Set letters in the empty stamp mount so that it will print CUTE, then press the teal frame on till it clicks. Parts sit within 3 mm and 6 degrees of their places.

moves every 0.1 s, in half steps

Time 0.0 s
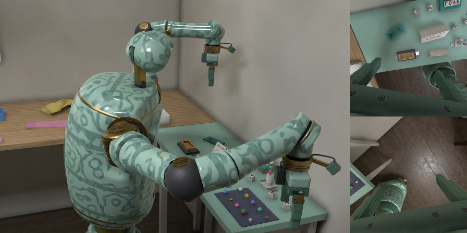C521 R572647470500600500494500400110e506611445 L541627686499600500494500400110e469576695

hold
B500501503
B500503510
R499498502 L499500502 B499507519
B499510529
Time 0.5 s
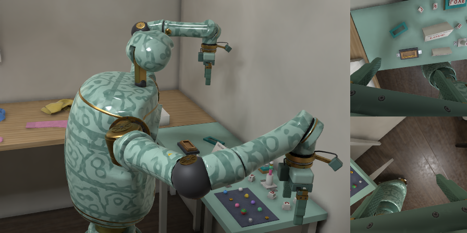C521 R576648477500600500498500400110e510611449 L536627692499600501498501400110e465576697

B499513538
B498516546
B497519554
B497521560
B497522566
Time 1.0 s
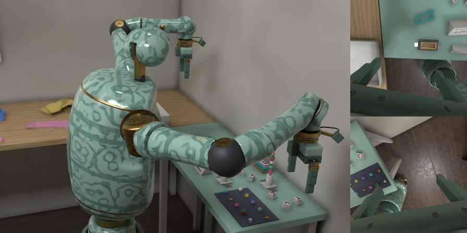C521 R592647516500600500518500402110e531611472 L509627718499600500518500402110e440576708

B497524571
B496526576
B496527578
B496527579
B496527579
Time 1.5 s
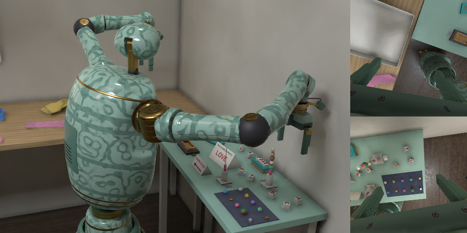C521 R600647569500600500543500410110e555611516 L466627743499600500543500410110e400576715

B496527578
B496526576
R498498499 B496524572
B497523569
B497522562
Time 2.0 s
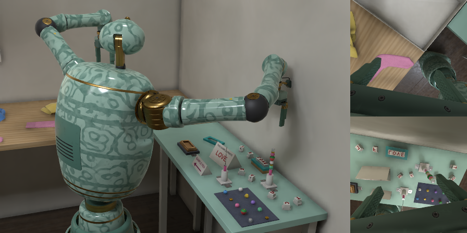C521 R591647632500600500569500428110e564611563 L411627756499600500569500427110e359576710

B497520556
B498516548
B499513540
B499511531
B499508522
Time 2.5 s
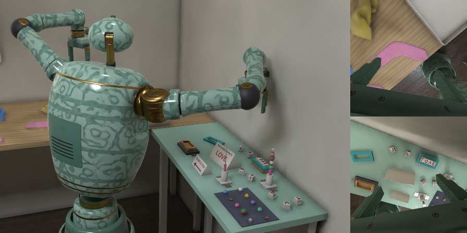C521 R579647662500600500580500439110e563611592 L382627756499600499579500439110e336576702

B500504513
hold
hold
hold
hold
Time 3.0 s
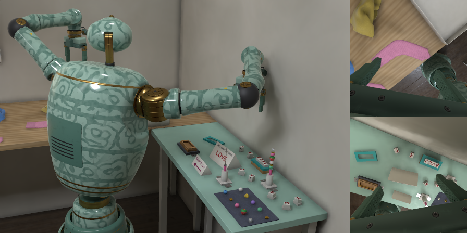C521 R579647664500600500580500441110e563611596 L379627756499600499580500440110e333576700

hold
hold
hold
R496506473500500500460
R493516446500498500460
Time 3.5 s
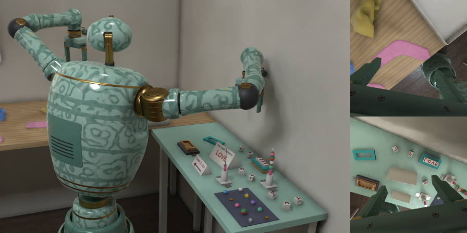C521 R578649661500600500580500441077e563612594 L379628756499600499580500440110e333576700

R492524422500498500460
R492530405500498500466
R492536389499496502500
R495538382499494502500
R498542379500494500500
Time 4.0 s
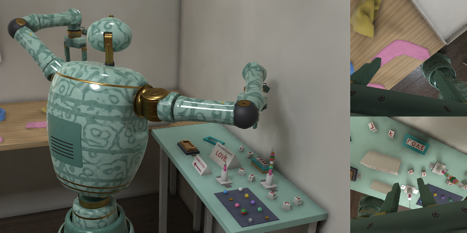C521 R577658632501600501583500444036e558619567 L379627756499600499580500440110e333576700

R502544376500492500500
R508548376497490501500
R515550379497488501500
R526552385499484502500e441520432
R533556388500482500500e446524446
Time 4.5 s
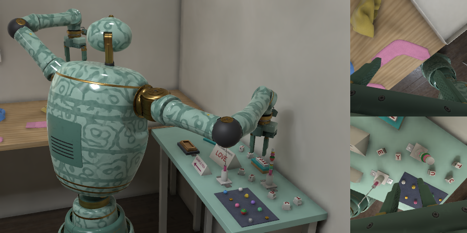C521 R581672600500600501589501454036e541624542 L379627756499600499580500440110e333576700

R542558394500480500500e457526462
R549558399498476499500
R553556409498476499500
R554554418498476499500
R551548430499478497500e503516503 Le500500500
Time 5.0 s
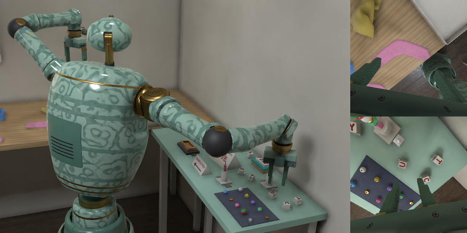C521 R595688574499600500597501475036e533629536 L379627756499600499580500440110e333576700

R546540443501480498500e507516509
R538530459501484498500
R528520472499488497500
R516508487
hold
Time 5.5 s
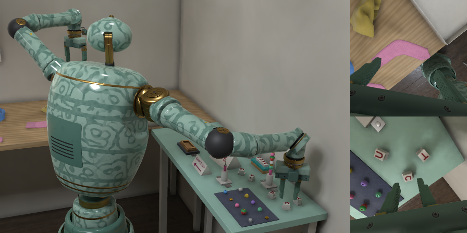C521 R602695566500600500599500485036e536632538 L379627756499600499580500440110e333576700

hold
hold
R500500500
hold
R500512500500488500490
R500532504500466500500
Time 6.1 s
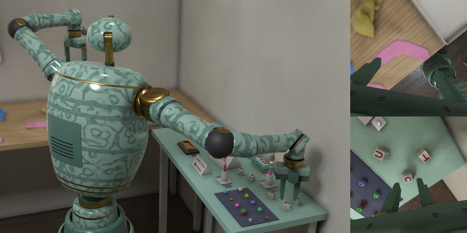C521 R603697566500600500600500493026e536632538 L379627756499600499580500440110e333576700

R500542504500464500500
R501538503500482500500
R500530500
R500522500e499506502
R498514499e501510503
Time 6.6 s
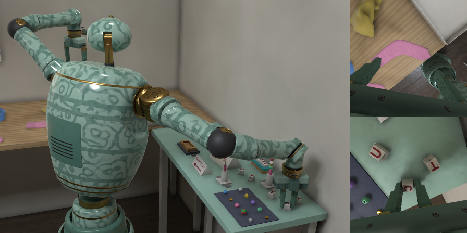C521 R603704566500600500600500506026e537632540 L379628756499600499580500440110e333576700

R498516499
R498516499499500502486
hold
hold
hold
hold
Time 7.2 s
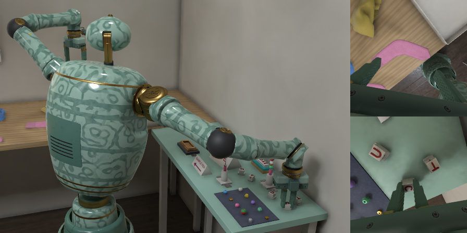C521 R603704567500600500600500506019e538633540 L379628756499600499580500440110e333576700

R498516499500502500504
hold
hold
R500488500
R496458505500498500500
R475424526502482501500
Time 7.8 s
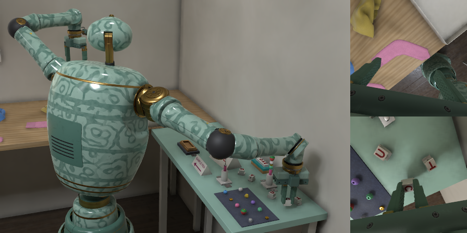C521 R602698568501600500600499508019e536633539 L380627756499600499580501440110e333576700

R448410550501466503500e478498480
R428430573499450502500e481500484
R418462588499436502500e490500492
R412478597499422502500e500498500
R413484601501412503500e513496510
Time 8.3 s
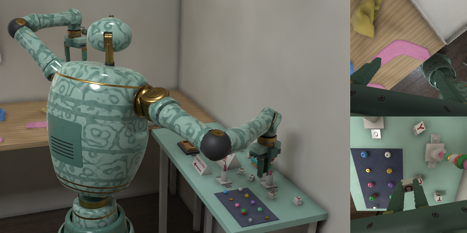C521 R581685590501600499578500562019e532632535 L379627756499600500580500440110e333576700

R421490607501404503500e531494525
R429496614501396503500e547486538
R432496617501394503500e559478553
R430498617501394503500e566472567
R430500617502394501500
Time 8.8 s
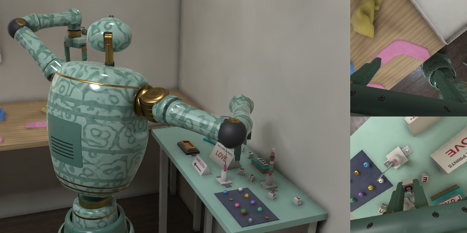C521 R564684618500600499503501600019e546627547 L379627756499600500580500440110e333576700

R429506616502394501500
R427510613502394501500
R426512611502394501500e553458626
R426512611502398501500
R424512610502400501500
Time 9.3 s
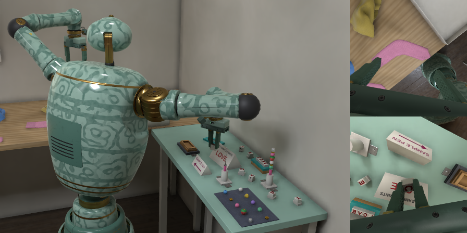C521 R544686648501600499417501556019e562616580 L379627756499600500580501440110e333576700

R424516610501406503500
R425516608501412503500
R433512594502424501500e492504619
R442510581504432501500e485506599
R459510559502448501500
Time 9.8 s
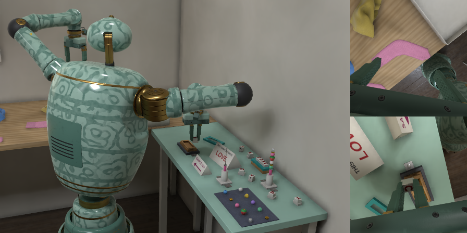C521 R524691676500600499403500477019e561617615 L379627756499600499580500440110e333576700

R474508539502464501500
R486504520502480501500
hold
R500500500
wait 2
R496504499500502500500
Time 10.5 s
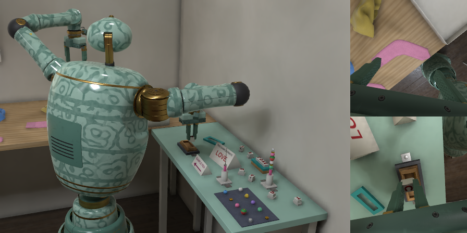C521 R521692680500600500406500465019e560618621 L379627756499600499580500440110e333576700

R494506498
R497508497500502500500
R499512497
R499518497
R498522499
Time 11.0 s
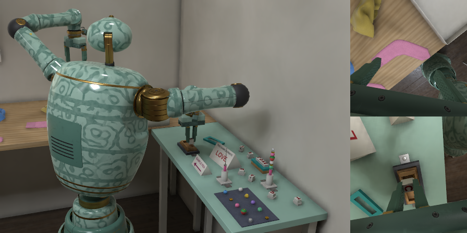C521 R521695680500600500406500466019e560620622 L379627756499600499580500440110e333576700

R500522500
R501518498
R501514496
R501514496
R501508498
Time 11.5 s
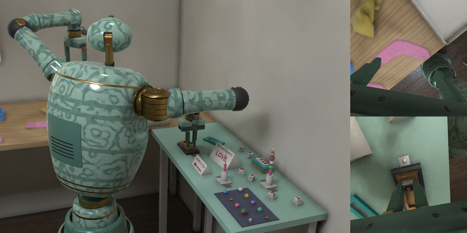C521 R521700680500600500406500466019e560624622 L379627756499600499580500440110e333576700

R500504496
hold
hold
R499502497500500500517
R499498497
hold
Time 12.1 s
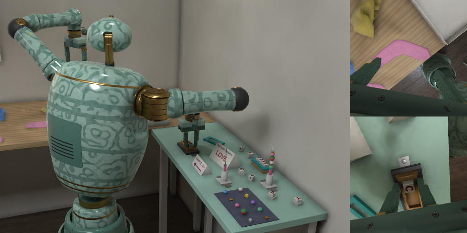C521 R521700679500600500406500466036e560624622 L379627756499600499580500440110e333576700

hold
hold
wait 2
R500472500
R504446495500502500500
R517442474500508500500
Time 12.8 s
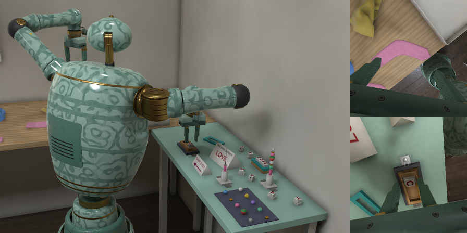C521 R521694679500600501406500467036e560620620 L379627756499600499580500440110e333576700

R532452452500516500500
R551462430500526500500
R562468413498532499500
R569476402497538501500
R573482396497544501500
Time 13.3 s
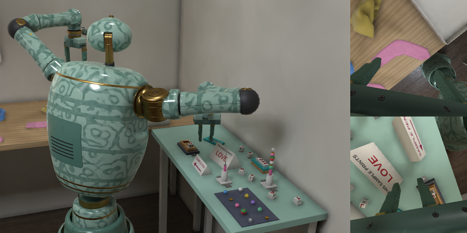C521 R536684659500600501400500492036e563616593 L379627756499600499580500440110e333576700

R575490392498546499500
R576496390498548499500
R577500391498550499500
R577504393498550499500
R577510391498546499500
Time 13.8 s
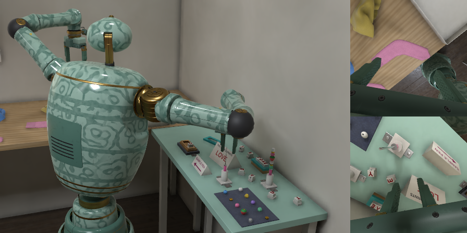C521 R559683627500600501409499541036e553623557 L379627756499600499580500440110e333576700

R578514389498544499500e439532420
R577516391498540499500e443532437
R579520393498536499500e453524451
R577524397496528499500e461518463
R574524400496522499500e471518476
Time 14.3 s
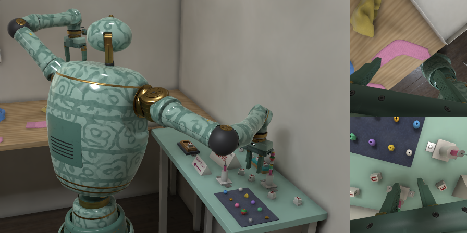C521 R580688599499600501427499568036e538630540 L379627756499600499580500440110e333576700

R569524413498516499500e482514486
R559522427498512499500e491510494
R544518444498508499500
R532512463499504497500
R516506481499502497500
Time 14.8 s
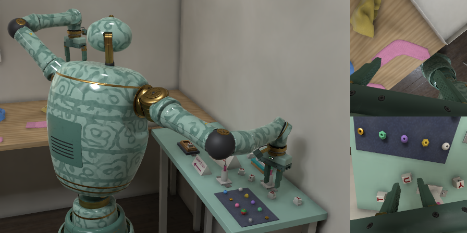C521 R592693584500600500433499574036e536633538 L379627756499600499580500440110e333576700

hold
R501500498
hold
R500504500500500500490
R501522498498498499500
R499540497498496499500
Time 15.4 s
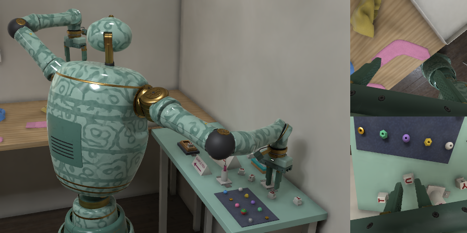C521 R593695584500600500433500574026e536633538 L379627756499600499580500440110e333576700

R501540498
R501534498
R500526500
R500518500
R498510499
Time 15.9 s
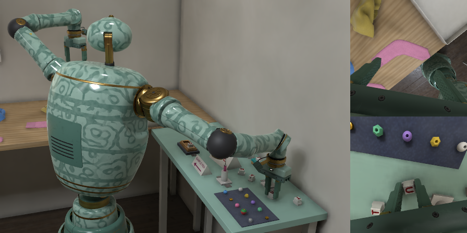C521 R593704583500600499432500573026e537633539 L379627756499600499580500440110e333576700

R498506499500500500486
R498504499
hold
hold
R501504498500500500500
R501504498500500500504
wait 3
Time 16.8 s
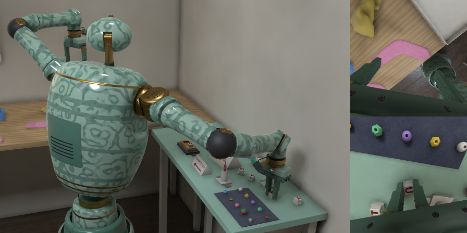C521 R593704584500600500432500573019e537633539 L379627756499600499580500440110e333576700

R501482498e493506495
R497458503500502500500e490504492
R479428531500512500500e499492497
R457414560499526502500e507482503
R440436586499536502500e519476512
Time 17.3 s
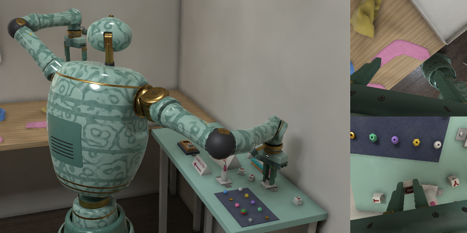C521 R588690590501600500440500580019e536632539 L379627756499600500580500440110e333576700

R432472602499546502500e531478525
R427490609499552502500e539482537
R424492610502556501500
R424492610502556501500
R422494611502558501500
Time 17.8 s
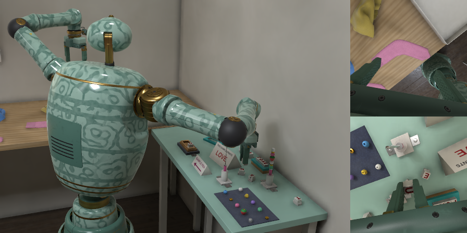C521 R568686619501600499484501599019e547625550 L379627756499600500580500440110e333576700

R420498610502566501500
R420504606502574501500
R417506607502576501500e550470612
R420506606501570503500e541470626
R421506608502566501500e531474635
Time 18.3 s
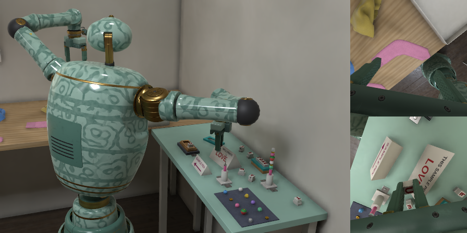C521 R549687645501600500543500590019e561618578 L379627756499600500580501440110e333576700

R419510608502564501500e517478642
R420510606502558501500e501478644
R422508605502554501500
R429510592502548501500
R439512577502542501500
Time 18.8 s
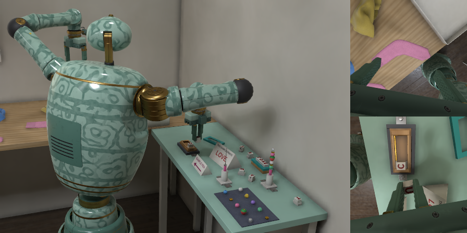C521 R527689674501600499584500554019e561613616 L379627756499600500580501440110e333576700

R456512556502534501500
R473512537502524501500
R486508518502512501500
R493502506
hold
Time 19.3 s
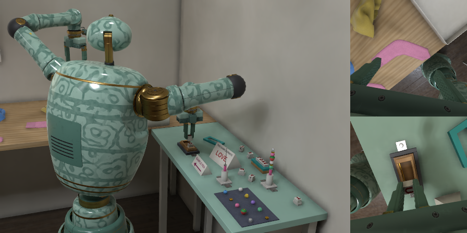C521 R519692685500600500594500534019e557613628 L379627756499600499580500440110e333576700

hold
R501506498500502500500
R503514499
R501520498
R501522498
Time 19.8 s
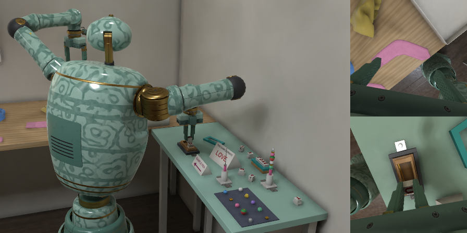C521 R519695685500600500594500533019e557615628 L379627756499600499580500440110e333576700

R501522498
R499520497
R499516497
R501512498
R501506496
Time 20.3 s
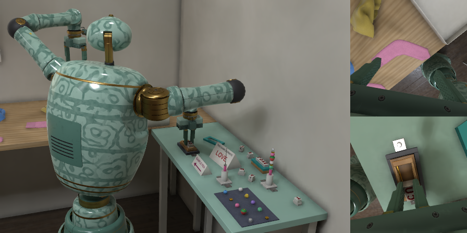C521 R519700684500600500594500533019e557618628 L379627756499600499580500440110e333576700

R501504496
hold
hold
R499500497500500500517
hold
hold
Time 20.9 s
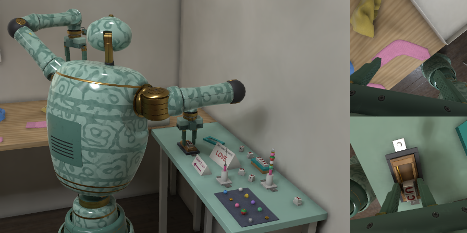C521 R519700684500600501594500533036e557618628 L379627756499600499580500440110e333576700

hold
R500498500
hold
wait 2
R498472499
R502446494
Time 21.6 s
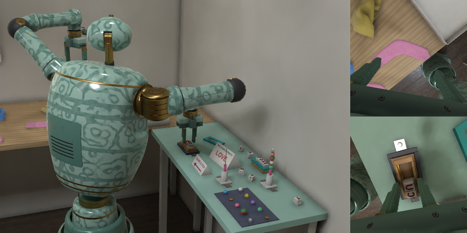C521 R519698684500600501594500533036e557617628 L379627756499600499580500440110e333576700

R517440472500504500500
R534446447500508500500
R549452425499514502500
R562458408499516502500
R567464400498520499500
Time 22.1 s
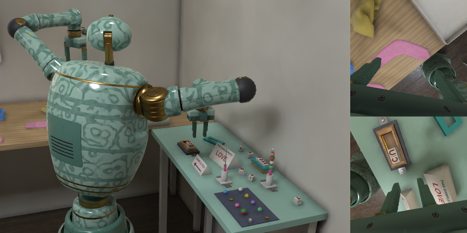C521 R531682666499600501597500522036e562609606 L379627756499600499580500440110e333576700

R570470392498524499500
R573478391498526499500
R573482391497528501500
R575486392497532501500
R575490392498534499500
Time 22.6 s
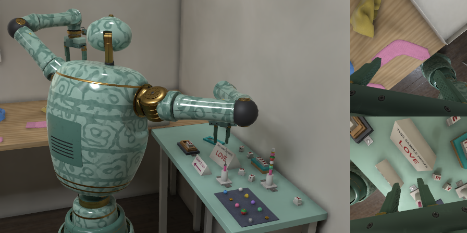C521 R552677637499600502600501495036e557617567 L379627756499600499580500440110e333576700

R577496393496536499500
R579498392496540499500e444560418
R581502392498540499500e445558431
R582506395498540499500e451548449
R586510396496542500500e463530464
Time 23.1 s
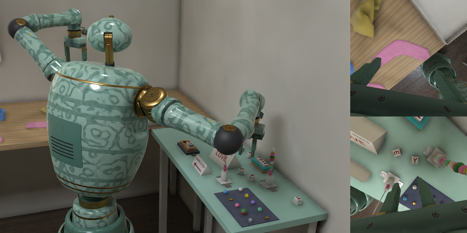C521 R574677609500600501591501459036e543632545 L379627756499600499580500440110e333576700

R589514400496542499500e473520476
R591520405498542499500e484514487
R594528410498542499500e496508499
R597538418498544499500e509504510
R595542428498544499500e524494522
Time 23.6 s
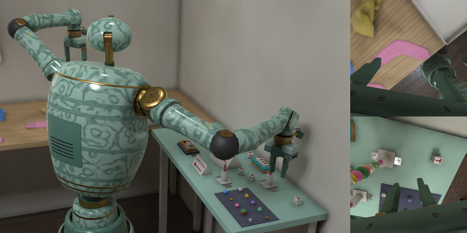C521 R599684585499600501568502427036e540635542 L379627756499600499580500440110e333576700

R586542439496542499500
R573538451497538497500
R556530466498532495500e529464524
R539520479499526497500
R521512489499514497500
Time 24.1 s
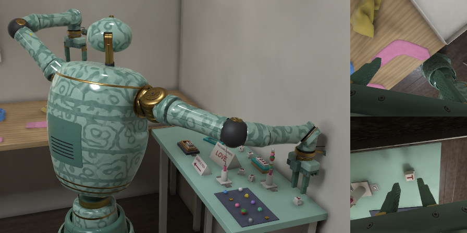C521 R615693576499600501543501410036e548628550 L379627756499600499580500440110e333577700

hold
hold
hold
R501520498498506499490
R503542499498510499500
